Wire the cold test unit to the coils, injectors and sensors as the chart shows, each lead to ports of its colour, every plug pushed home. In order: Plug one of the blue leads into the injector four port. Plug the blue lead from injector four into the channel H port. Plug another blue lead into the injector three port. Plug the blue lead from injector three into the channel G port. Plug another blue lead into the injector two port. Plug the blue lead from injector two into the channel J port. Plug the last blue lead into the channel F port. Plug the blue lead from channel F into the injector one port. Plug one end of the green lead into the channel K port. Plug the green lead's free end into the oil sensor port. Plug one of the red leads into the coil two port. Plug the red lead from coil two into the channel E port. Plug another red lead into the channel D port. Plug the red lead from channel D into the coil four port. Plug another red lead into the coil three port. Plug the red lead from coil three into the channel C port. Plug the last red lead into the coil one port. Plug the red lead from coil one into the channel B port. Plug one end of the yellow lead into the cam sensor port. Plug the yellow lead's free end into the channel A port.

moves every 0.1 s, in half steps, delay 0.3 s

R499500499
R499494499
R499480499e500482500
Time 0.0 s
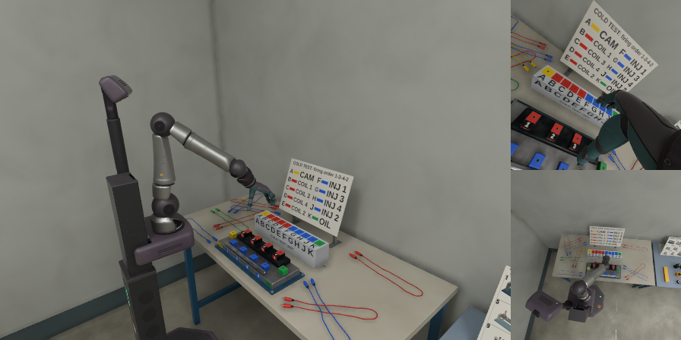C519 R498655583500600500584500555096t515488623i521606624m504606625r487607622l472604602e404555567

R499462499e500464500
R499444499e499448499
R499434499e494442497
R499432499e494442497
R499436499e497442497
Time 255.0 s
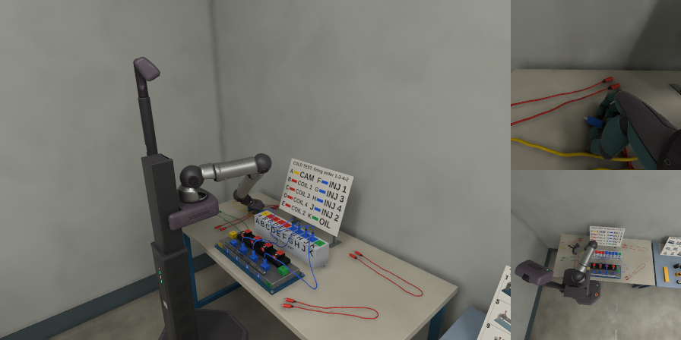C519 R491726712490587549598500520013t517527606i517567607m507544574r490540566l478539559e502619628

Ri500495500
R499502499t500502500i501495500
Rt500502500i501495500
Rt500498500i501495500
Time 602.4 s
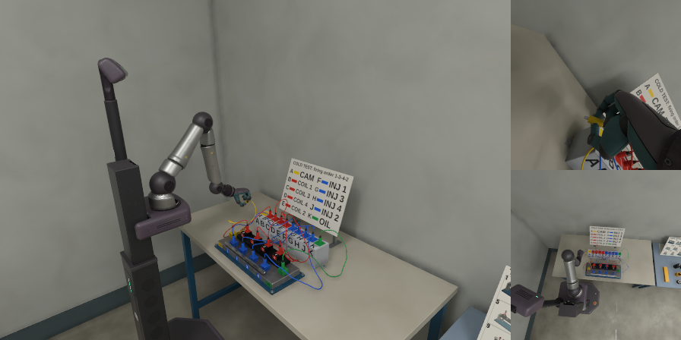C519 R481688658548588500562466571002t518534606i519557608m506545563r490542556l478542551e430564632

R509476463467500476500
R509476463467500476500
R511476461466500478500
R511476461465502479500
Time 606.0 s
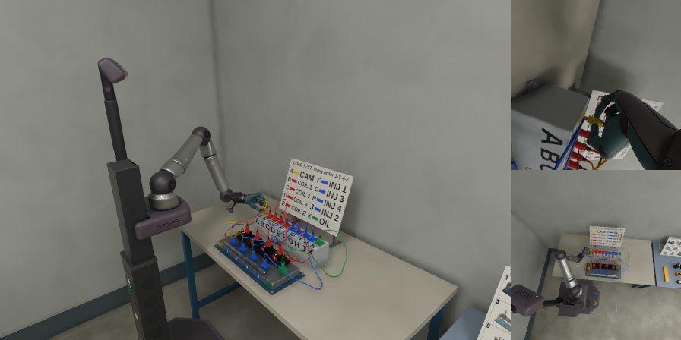C519 R507693647577540451555497583003t518534606i520557608m506546562r490543556l478542551e425587654

R503500508
R508500515
R508500518
R508498512
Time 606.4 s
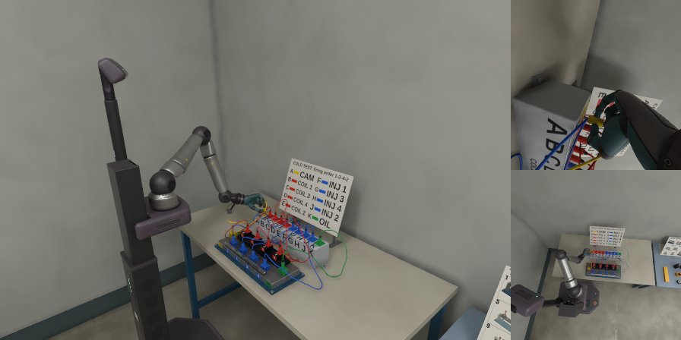C519 R506693645577540451555497583003t518534606i520557608m506546562r490543556l478542551e426586654

R505500507
R501504501501500499500
R500508497
R498510496504500498500
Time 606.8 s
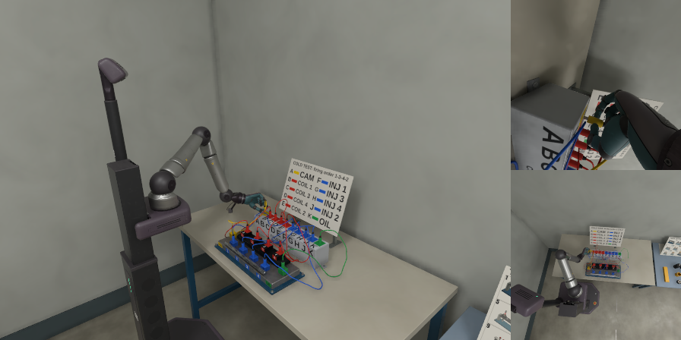C519 R507693648577540451555497583003t518534606i520557608m506546562r490543556l478542551e425587654

R498510496504500498500
R497510495504500498500t502509496i501490494
Rt502511494i501488492m500500501
Rt503513494i501486491
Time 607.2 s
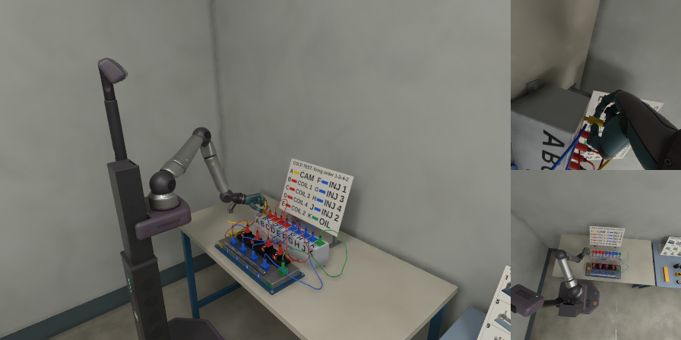C519 R508694648578540451555495583002t518534606i520557608m506546562r490543556l478542551e426588655

Rt503514493i501484490
Rt504516492i504484490
Rt504517491i504483489
Rt503517491
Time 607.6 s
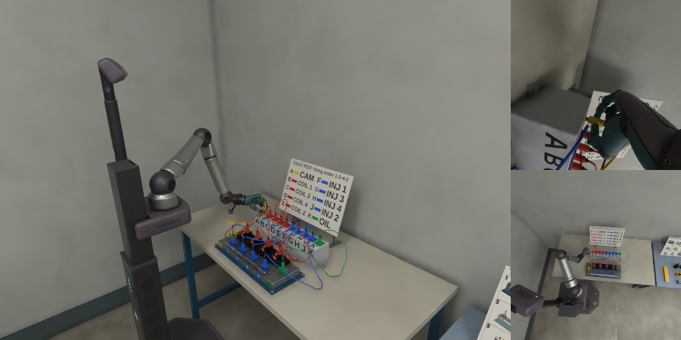C519 R507695648578540452555494583002t518534606i519557607m506546563r490543556l478542551e426589655

hold
R500504497
R498508496501500499500
R497514495504500498500
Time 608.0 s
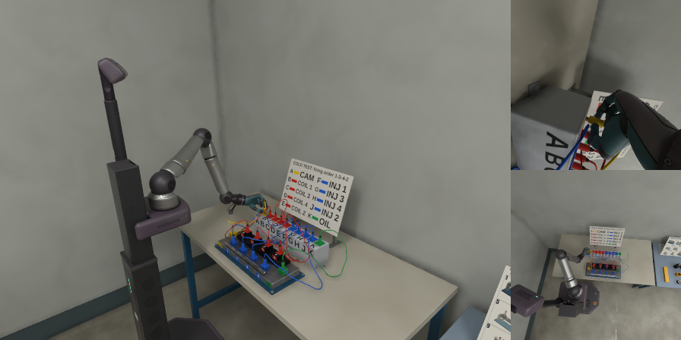C519 R507695648578540452555494583002t518534606i519556607m506546563r490543556l478542551e426589655

R497518495504500498500
R500518494
R500518494
R500516494
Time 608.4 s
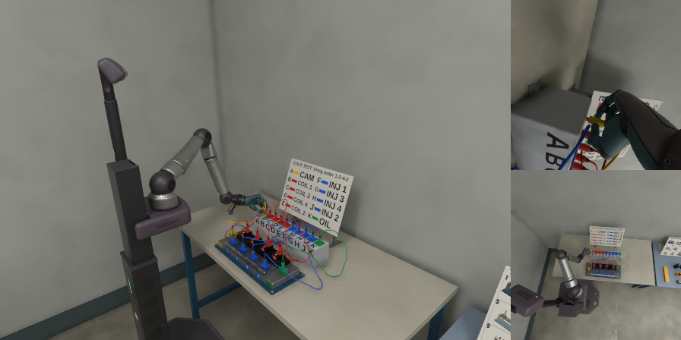C519 R507695648578540452555492583001t517535605i519557607m506546563r490543556l478542551e427590655

Rt503518490i504482489
hold
hold
R498502496495500503500
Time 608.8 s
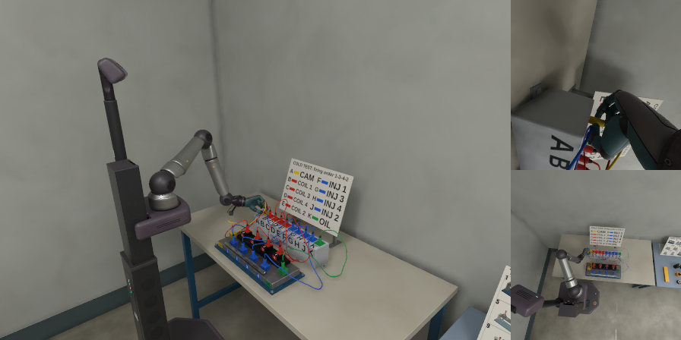C519 R508697648578540452555491583001t516535605i519557607m506546563r490543556l478542551e427592655

R499496499490500505500
R499494499490500505500
hold
hold
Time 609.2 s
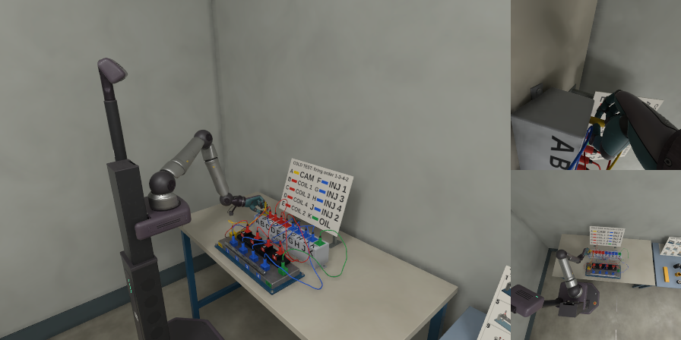C519 R508697648578540452555492583001t516535605i519557607m506546563r490543556l478542551e427591655

Rt502514492i503484491m500500499
Rt502510495i502488494l500501499
Rt502508496i502490495
Rt501509496i500489494
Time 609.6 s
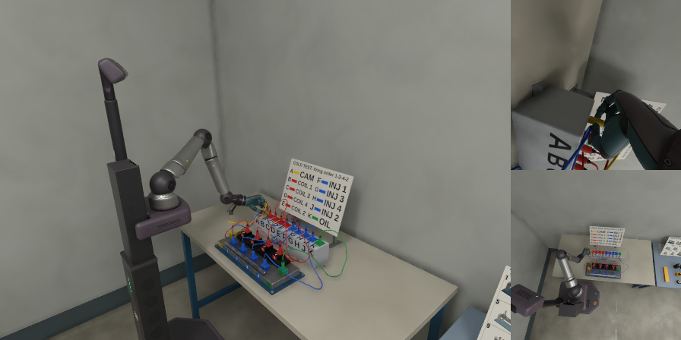C519 R508696648577540451555496583001t517535606i519557608m506546563r490543556l478542551e426590655

Rt501512494i499487492l500500501
Rt501510495i501488493
R500498497t501509496i502489495
Rt501508496i502490495m500499501r500500501
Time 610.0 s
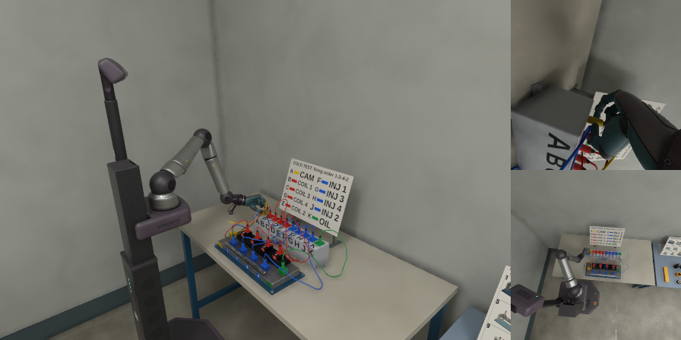C519 R508696648577540451555496583002t518534606i520557609m506546562r490543555l478542550e426590655

R500500497t500502500i500497497m500499504r500499502l500499501
Rt500496500i499506499m500498508r500498506l501498504
Rt500493501i499511499m500497509r500498509l502496506
Rt500493499i499511499m500500504l501498506
Rt500495500i499506500m500501504r500499504
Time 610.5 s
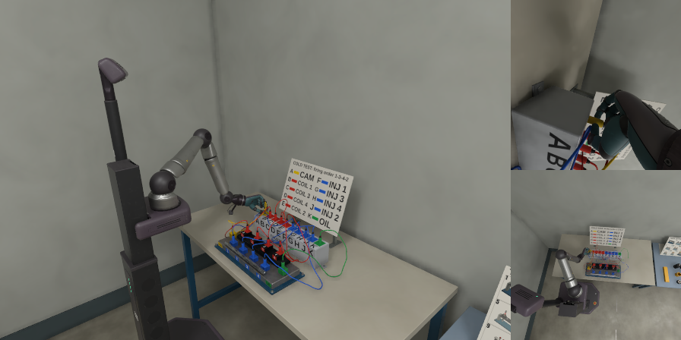C519 R507696648577540451555496583003t517533607i518558608m506544565r490542557l478542552e426590655

R499500499t500498500m500501503r500500502l500500503
R493498502i500499500
R488494505
R479488511
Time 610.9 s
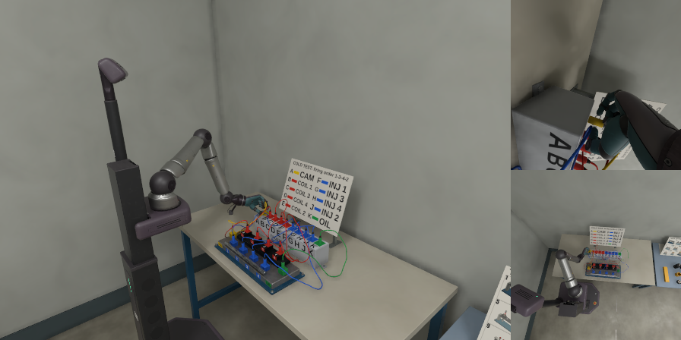C519 R507696648577540451555496583015t517526606i517569607m506543572r490540565l479539558e426590655

R473478516
R466460520
R460440524
R456414525
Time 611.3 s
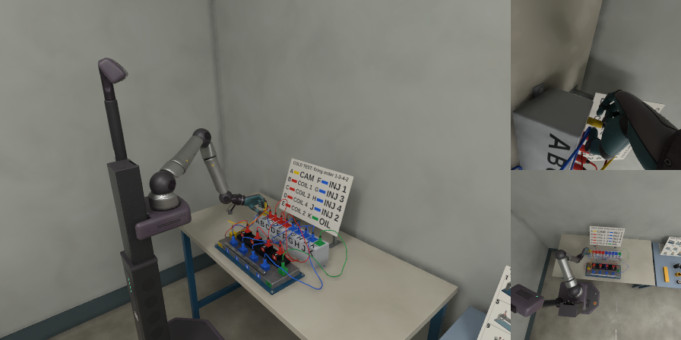C519 R505695649577540451555496583015t517526607i517568607m506543574r490540566l479539560e424588656

R453396528
R449380530
R446378530
R448384531
